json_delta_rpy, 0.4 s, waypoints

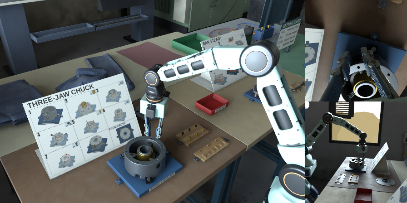R 560 21 87, 0 1 -100, -95 -32 0, 27. Camera 69 690 805, 50 -67 -55, -79 -61 3

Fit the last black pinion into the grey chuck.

{"arm": {"position": {"x": 3.2, "y": -10.9, "z": 0.0}, "rotation": {"roll": 0.0, "pitch": 0.0, "yaw": -0.5}, "grip": 0.10}}
